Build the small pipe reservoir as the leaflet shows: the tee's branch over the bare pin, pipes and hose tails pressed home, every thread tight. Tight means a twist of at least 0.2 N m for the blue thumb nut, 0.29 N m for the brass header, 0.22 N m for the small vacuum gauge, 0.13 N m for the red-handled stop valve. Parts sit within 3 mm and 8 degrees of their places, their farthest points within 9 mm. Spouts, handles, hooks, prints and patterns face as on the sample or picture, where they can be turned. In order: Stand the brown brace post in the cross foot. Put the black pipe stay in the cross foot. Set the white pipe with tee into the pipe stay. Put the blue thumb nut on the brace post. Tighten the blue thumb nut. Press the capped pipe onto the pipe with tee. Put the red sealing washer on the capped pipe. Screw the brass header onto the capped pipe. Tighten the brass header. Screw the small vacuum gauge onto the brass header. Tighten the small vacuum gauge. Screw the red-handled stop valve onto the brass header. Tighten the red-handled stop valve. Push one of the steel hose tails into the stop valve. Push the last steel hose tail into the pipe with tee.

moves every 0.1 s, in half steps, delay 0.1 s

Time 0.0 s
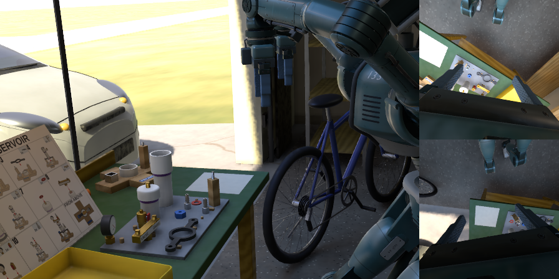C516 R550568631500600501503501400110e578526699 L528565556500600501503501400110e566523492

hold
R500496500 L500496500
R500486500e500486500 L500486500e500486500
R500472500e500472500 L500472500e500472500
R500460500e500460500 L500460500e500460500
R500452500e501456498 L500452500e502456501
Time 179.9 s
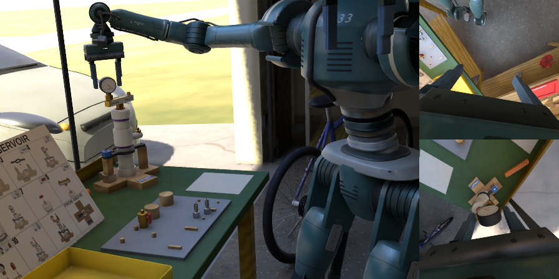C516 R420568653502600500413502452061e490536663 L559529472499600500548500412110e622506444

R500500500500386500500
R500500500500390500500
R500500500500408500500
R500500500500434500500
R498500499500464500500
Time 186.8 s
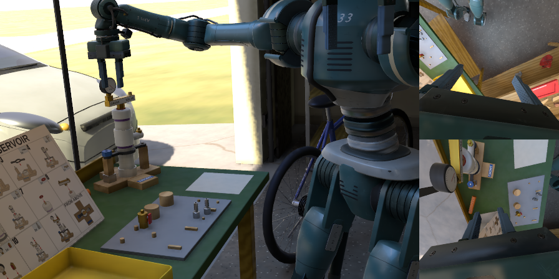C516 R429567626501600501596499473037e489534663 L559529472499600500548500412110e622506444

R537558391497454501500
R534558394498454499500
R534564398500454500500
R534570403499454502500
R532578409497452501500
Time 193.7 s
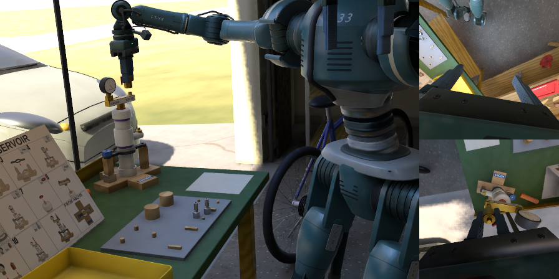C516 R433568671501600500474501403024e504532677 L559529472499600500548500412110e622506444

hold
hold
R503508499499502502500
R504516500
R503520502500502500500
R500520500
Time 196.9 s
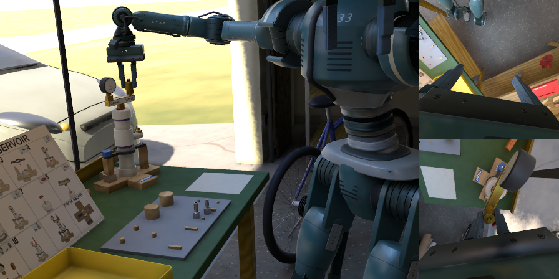C516 R433573670501600501401501512024e506533678 L559529472499600500548500412110e622506444

R500504500498622499500
R501504498500620500500
R503504499500622500500
R502504501498620499500
R502504501498622499500
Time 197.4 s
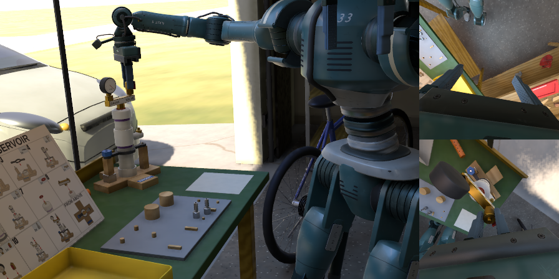C516 R433573671501600501467500594024e505533678 L559529472499600500548500412110e622506444

R503504499500622500500
R503504499500622500500
R503504499498622499500
R503504499498620499500
R504504498500620500500
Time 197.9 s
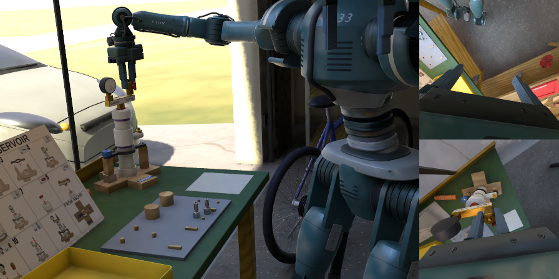C516 R433573671501600501570499571024e505533678 L559529472499600500548500412110e622506444

R504504498500620500500
R503504499498620499500
R502504497498622499500
R502504497500620500500e503494502
R502504497500622500500
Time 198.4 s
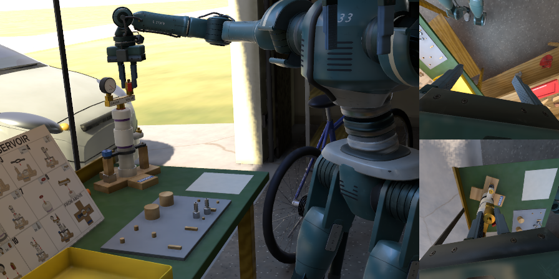C516 R433573671501600501595499470024e506533678 L559529472499600500548500412110e622506444

R502504497500616500500
R502504497500598500500
R501504498500570500500
R501504498500538500500
R501504498500514500528
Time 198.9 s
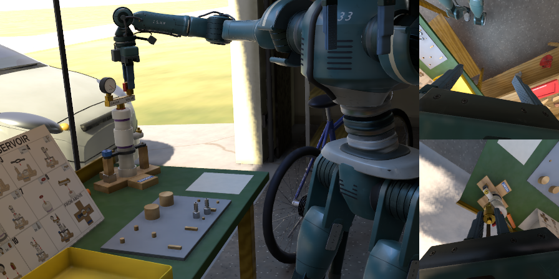C516 R433573671501600501540500409024e506532679 L559529472499600500548500412110e622506444

hold
hold
hold
R500500500
hold
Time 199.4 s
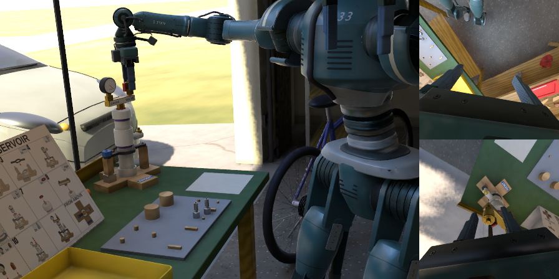C516 R434573671501600501538500407052e506532679 L559529472499600500548500412110e622506444

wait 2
R498498499500476500500
R498498499500446500500
R498498499500414500500
R500500500500392500500
R500500500500380500500
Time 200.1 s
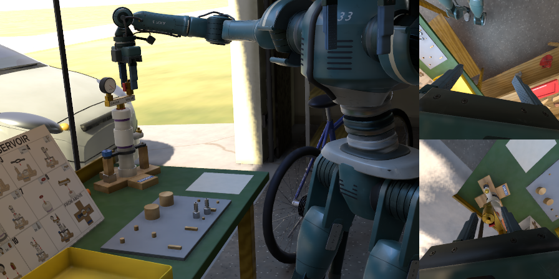C516 R433573671501600501568500426052e506533678 L559529472499600500548500412110e622506444

R499500502500380500500
R500500500500378500500
R500500500500378500500
R500500500500378500500
R500500500500380500500
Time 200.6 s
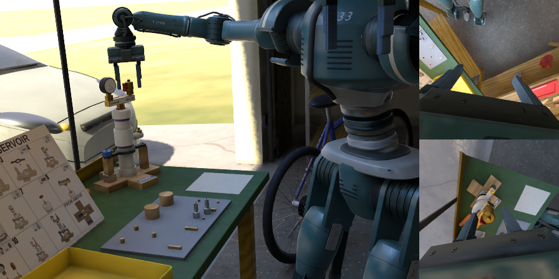C516 R433573671501600500596499528052e506533678 L559529472499600500548500412110e622506444

R500500500500378500500
R500500500500376500500
R500500500499378502500
R500500500499378502500
R500500500500378500500
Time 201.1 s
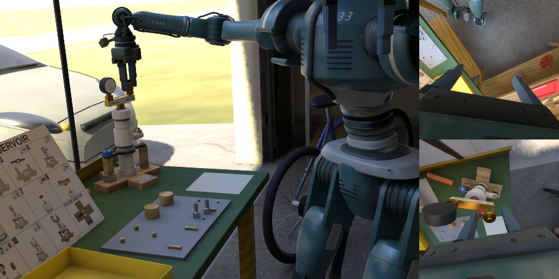C516 R433573670501600500518499598052e506533678 L559529472499600500548500412110e622506444

R500500500502382501500
R500500500500404500500
R502500501500430500500
R500500500500462500500
R500500500500488500460
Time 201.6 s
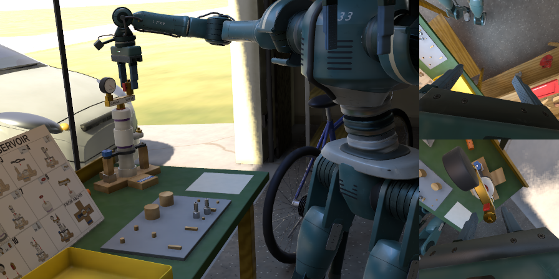C516 R433573671501600501432500573052e506533678 L559529472499600500548500412110e622506444

R500500500500498500460
R500500500500500500460
R500500500500500500460
R500500500500500500466
hold
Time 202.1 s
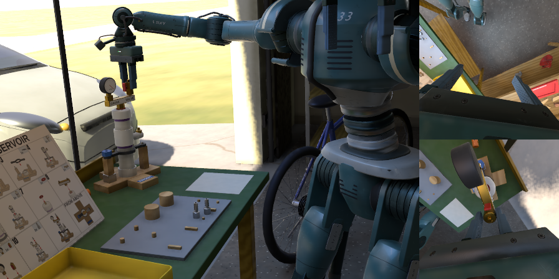C516 R433573671501600501427500569025e506533678 L559529472499600500548500412110e622506444

hold
hold
R501502498500526500500
R501504498500554500500
R499504497500586500500
R498504499500610500500
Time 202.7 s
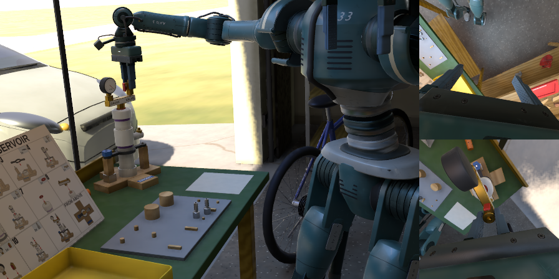C516 R433573671501600501441500581024e506533678 L559529472499600500548500412110e622506444

R498504499500622500500
R501504498500624500500
R501504498500622500500
R500504500500624500500
R498504499500624500500
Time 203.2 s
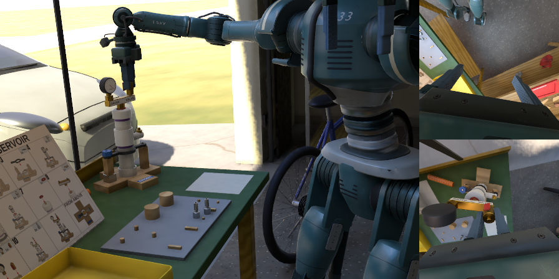C516 R433573671501600501541499591024e506533678 L559529472499600500548500412110e622506444

R498504499500624500500
R500504500500622500500
R501504498500624500500
R500504500500624500500
R500504500498624499500
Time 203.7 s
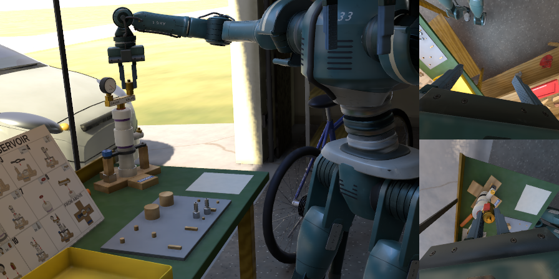C516 R433573671501600501600499504024e506533678 L559529472499600500548500412110e622506444

R501504498500624500500
R501504498500620500500
R500504500498600499500
R501504498500572500500
R501504498500540500500
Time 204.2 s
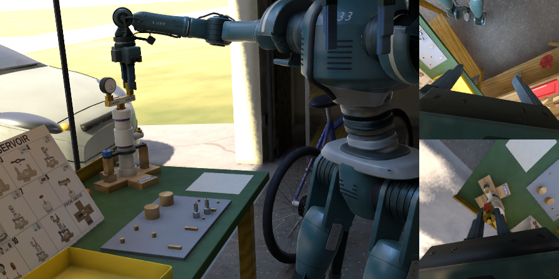C516 R433573671501600501554500416024e506533678 L559529472499600500548500412110e622506444

R500504500498516499528
hold
R501504498500500500500
hold
hold
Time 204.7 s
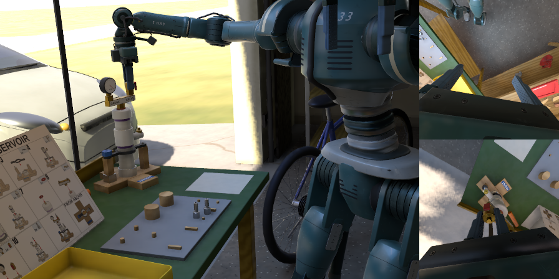C516 R433573671501600501537501407024e506533678 L559529472499600500548500412110e622506444

R500500500
hold
hold
hold
hold
R500498500500478500500
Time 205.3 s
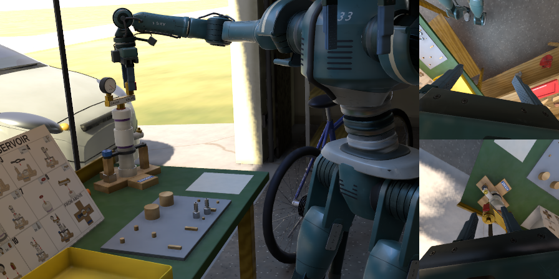C516 R433574671501600501538500407052e506533678 L559529472499600500548500412110e622506444

R500498500500450500500
R500498500500420500500
R500500500500400500500
R500500500500390500500
R500500500500386500500
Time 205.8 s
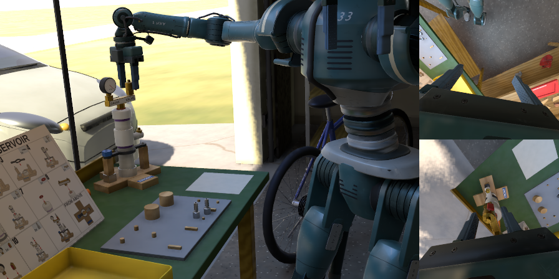C516 R433573671501600501579499439052e506533678 L559529472499600500548500412110e622506444

R500500500500386500500
R500500500500386500500
R500500500500386500500
R500500500500386500500
R500500500499386502500
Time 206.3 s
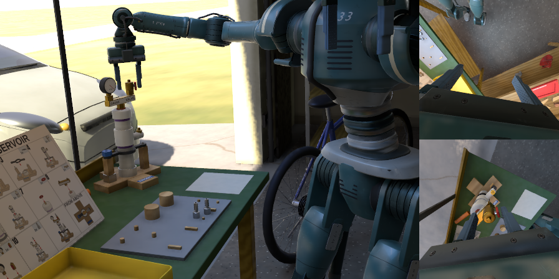C516 R433573671502600501593498538052e505534678 L559529472499600500548500412110e622506444

R500500500499386502500
R499500502500386500500
R500500500502386501500
R500500500500386500500
R500500500500386500500
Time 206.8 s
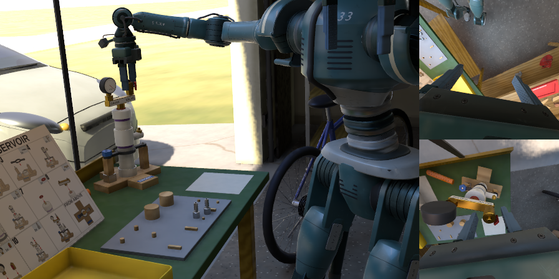C516 R433573671501600501515499599052e506534678 L559529472499600500548500412110e622506444

R500500500500384500500
R500500500500386500500
R500500500500386500500
R500500500500386500500
R500500500500386500500
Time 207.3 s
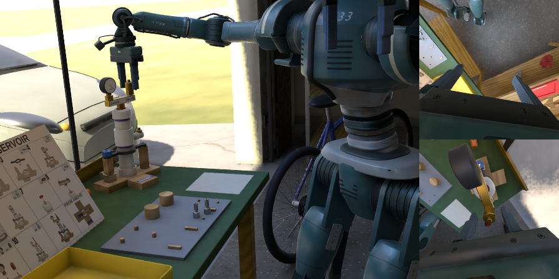C516 R433573671501600501422501563052e505534678 L559529472499600500548500412110e622506444

R500500500500386500500
R500500500500386500500
R500500500500386500500
R500500500500384500500
R500500500500386500500
